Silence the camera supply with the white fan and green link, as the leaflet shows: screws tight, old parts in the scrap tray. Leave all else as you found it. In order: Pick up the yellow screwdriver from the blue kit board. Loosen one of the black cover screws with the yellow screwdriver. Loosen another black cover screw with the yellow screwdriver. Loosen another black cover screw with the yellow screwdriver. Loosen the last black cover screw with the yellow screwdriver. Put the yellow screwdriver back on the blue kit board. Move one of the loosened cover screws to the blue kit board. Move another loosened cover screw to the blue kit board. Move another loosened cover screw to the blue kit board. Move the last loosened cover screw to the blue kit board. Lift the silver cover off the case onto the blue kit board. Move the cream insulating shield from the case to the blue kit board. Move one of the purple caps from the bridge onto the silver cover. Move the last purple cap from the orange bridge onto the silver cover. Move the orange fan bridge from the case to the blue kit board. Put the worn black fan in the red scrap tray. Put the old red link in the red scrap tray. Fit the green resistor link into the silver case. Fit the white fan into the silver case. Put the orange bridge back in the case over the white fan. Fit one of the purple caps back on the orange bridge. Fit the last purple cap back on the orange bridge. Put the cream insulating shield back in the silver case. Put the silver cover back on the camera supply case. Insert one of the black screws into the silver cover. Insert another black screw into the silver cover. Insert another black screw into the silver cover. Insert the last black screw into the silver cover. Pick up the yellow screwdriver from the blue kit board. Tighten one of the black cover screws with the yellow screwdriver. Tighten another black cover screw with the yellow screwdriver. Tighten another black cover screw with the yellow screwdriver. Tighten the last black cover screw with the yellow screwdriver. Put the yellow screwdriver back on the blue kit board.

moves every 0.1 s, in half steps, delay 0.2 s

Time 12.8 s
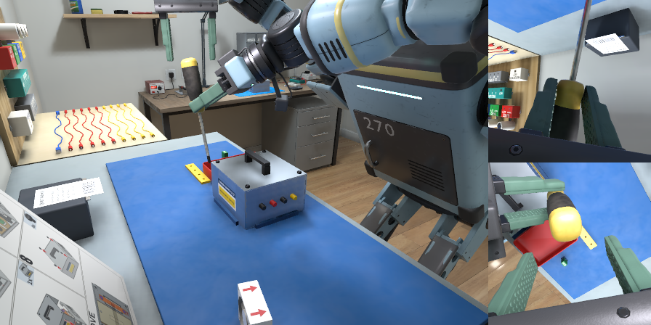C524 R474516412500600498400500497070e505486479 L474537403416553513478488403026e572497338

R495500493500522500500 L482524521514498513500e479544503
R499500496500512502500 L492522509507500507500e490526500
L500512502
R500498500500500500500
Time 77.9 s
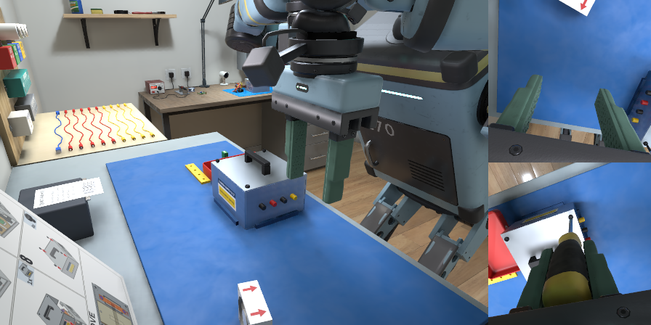C524 R526534393502600501528500404028e502503462 L519545333499600501452499587055e594501316

R500500498500616500500e508472513
R500500500500618500500
R500498500500618500500e514464514
R498500500500616500500
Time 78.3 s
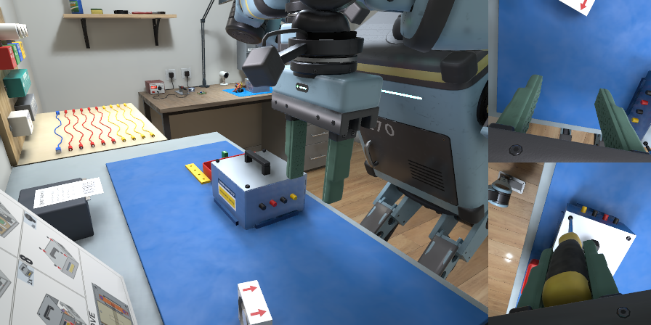C524 R526534393502600499442500418028e503497465 L519545333499600501452499587055e594501316

R498498500500616500500
R500500500500618500500
R500500500500618500500e523462508
R500500500500616500500
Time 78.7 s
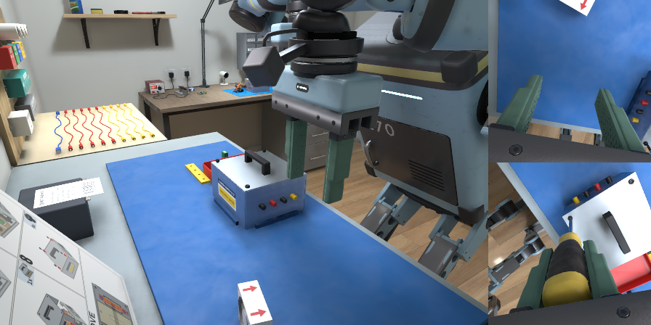C524 R526534393501600497400500494028e506490468 L519545333499600501452499587055e594501316

R500498500500616500500
R500500500500616500500e530464501
R500500500500618500500
R500500502500618498500
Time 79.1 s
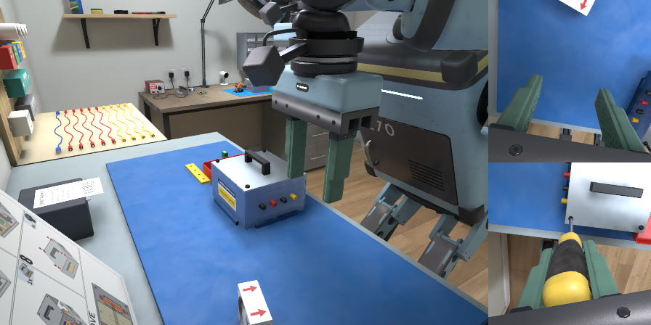C524 R526534393498600497433501574028e511483469 L519545333499600501452499587055e594501316

R500500502500616498500e537466498
R500500500502608500500
R500498500502568502500
R500498500500524500500
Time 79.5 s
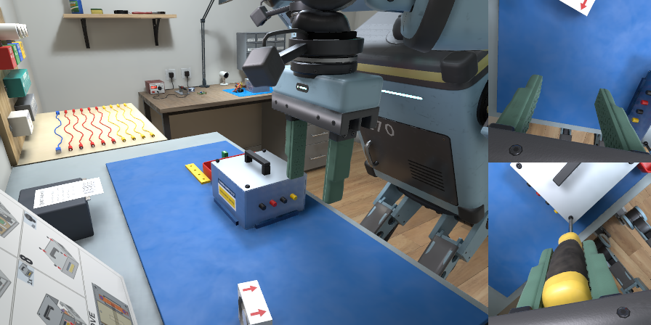C524 R526534393498600499516502599028e519475469 L519545333499600501452499587055e594501316

hold
hold
R500510500e488510498
R502518498500492500500e474522498
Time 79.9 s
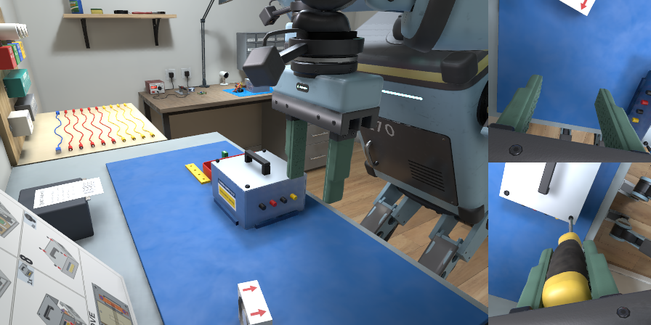C524 R526533393497600500545501589028e522472469 L519545333499600501452499587055e594502316

R500514498500450500500e456542499
R500510498500406500500
R498510500500386498500
R498510500498382498500
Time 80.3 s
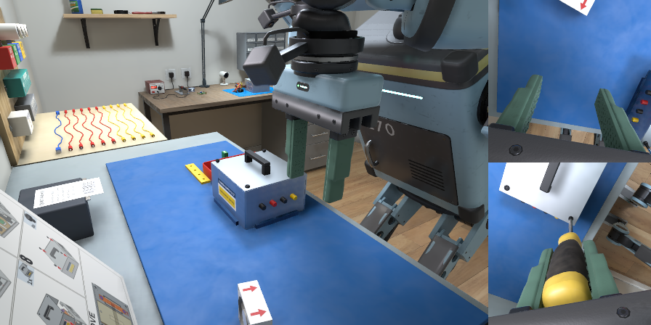C524 R526535393496600500530501595028e517477468 L519545333499600501452499587055e594501316

R500510500498380500500
R500510498500380500500
R498510498500382500500e477536494
R498510500500382498500e481532495
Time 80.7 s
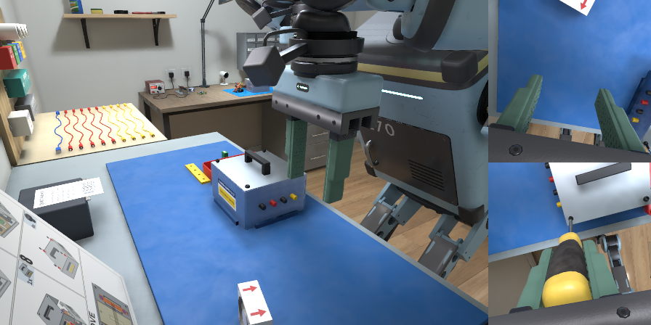C524 R526535393498600497446501584028e509486468 L519545333499600501452499587055e594501316

R500510500500380500500
R500510500500380500500
R500510500500382500500
R500510500500382500500
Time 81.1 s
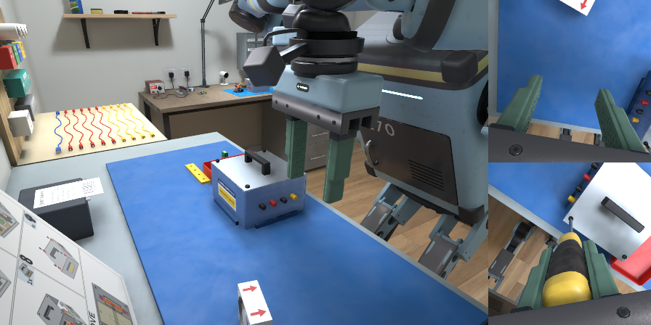C524 R526535393500600497401500511028e505492467 L519545333499600501452499587055e594501316

R500510500500380500500
R498510500500380500500e492528488
R498510500500382500500
R498510500500382500500
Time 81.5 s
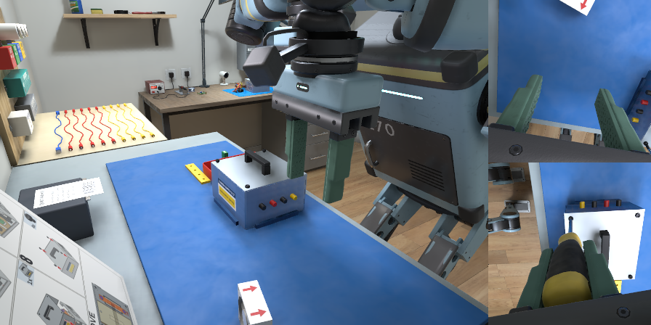C524 R527535393502600498429500429028e502500464 L519545333499600501452499587055e594501316

R498510500500380500500
R498510500500380500500
R498510500500382500500
R498510500500382500500e497520491
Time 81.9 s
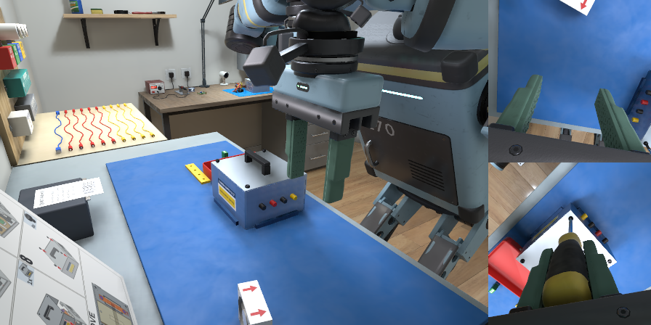C524 R526535393502600501511500401028e501505461 L519545333499600501452499587055e594501316

R498510500500380500500e497520493
R498508500500388502500
R498498498500430502500
R498490498500484500500e504504490
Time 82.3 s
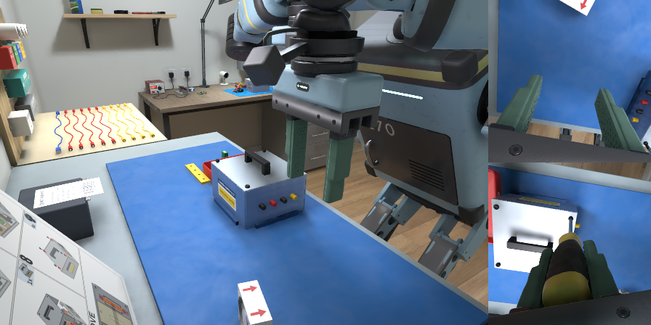C524 R526535393501600502584501446028e501509459 L519545333499600501452499587055e594501316

R500488500500544500500
R502494500500592500500
R500498500500614500500
R500500500500616500500
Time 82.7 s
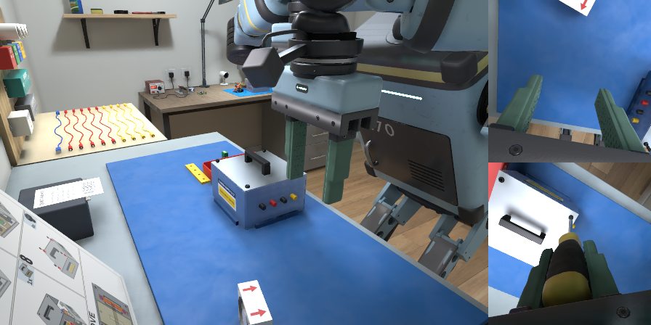C524 R526534393500600503591501459028e501510457 L519545333499600501452499587055e594502316

R500500500500616500500
R502500500500618500500
R502500498500618500500e501476518
R500498498500616500500
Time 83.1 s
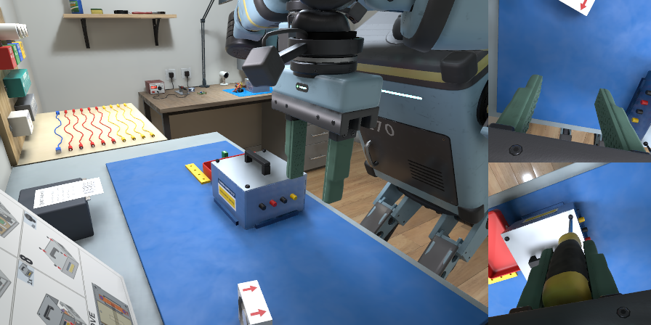C524 R526533393502600501528501404028e501507460 L519545333499600501452499587055e594501316

R498498500500616500500
R500500500500618500500
R500500500500618500500e508470515
R500500500500616500500
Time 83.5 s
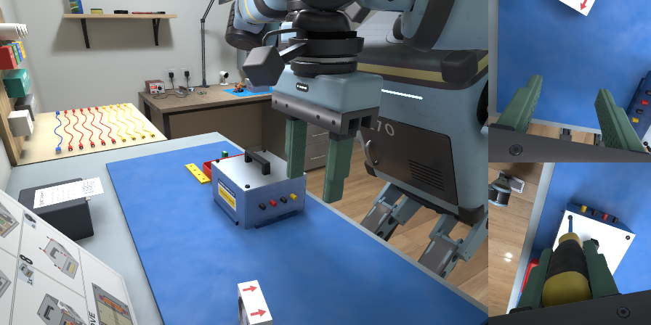C524 R526533393502600499442500418028e502502463 L519545333499600501452499587055e594501316

R500498500500616500500
R500500498500618500500
R498500500500618500500e516464511
R500500500500616500500
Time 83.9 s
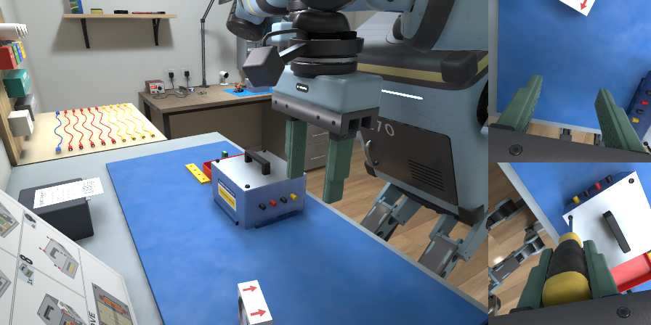C524 R526533393501600497400500494028e504496466 L519545333499600501452499587055e594501316

R500498500500616500500
R500500500500618500500
R500500500500618500500
R500500502500616500500e528464505
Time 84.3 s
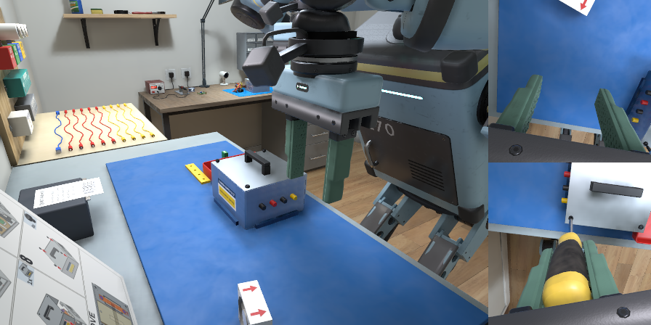C524 R526533392498600497433501574028e508488467 L519545333499600501452499587055e594501316

R500500502500616500500
R500498500500610500500
R500498500500568500500
R500500500500522500500
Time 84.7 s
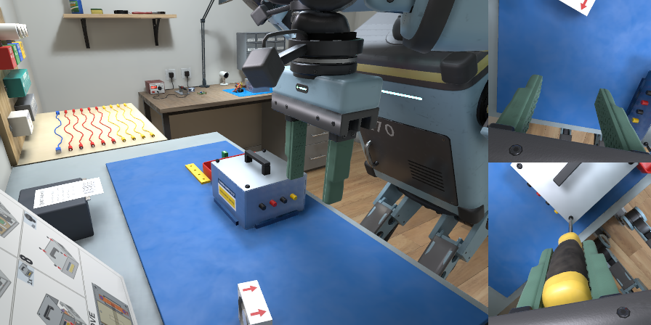C524 R526534393497600499516502599028e513481468 L519545333499600501452499587055e594502316

hold
R500500500500500500500
hold
R500500500
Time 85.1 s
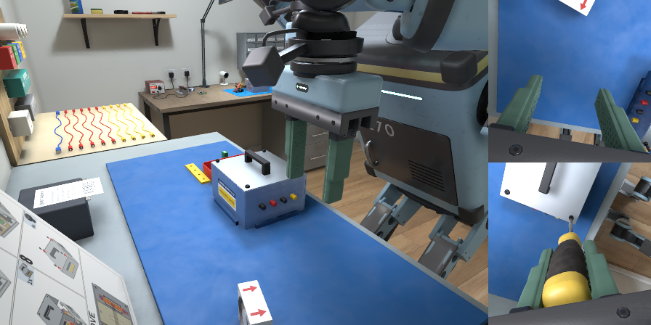C524 R526533393497600500545502589028e515479468 L519545333499600501452499587055e594502316

R500510500
R500518500500492500500
R500512500500450500500
R500510498500406500500
R498510498500386500500
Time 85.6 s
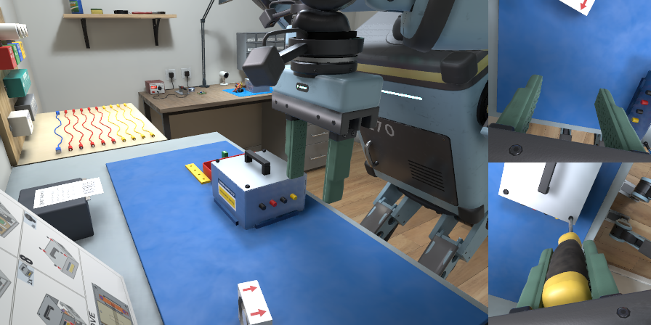C524 R526535393497600500543502590029e515479468 L519545333499600501452499587055e594502316

R498510498500382498500
R498510500500382498500
R500510500498382500500
R500508500498382500500
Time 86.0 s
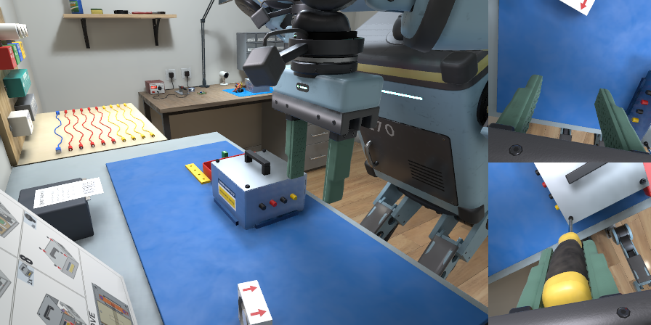C524 R526535392497600498466501594028e509486467 L519545333499600501452499587055e594502316

R500508498500382500500
R498508498500380500500
R500508500500380500500e485532491
R500508500498382500500e487530492
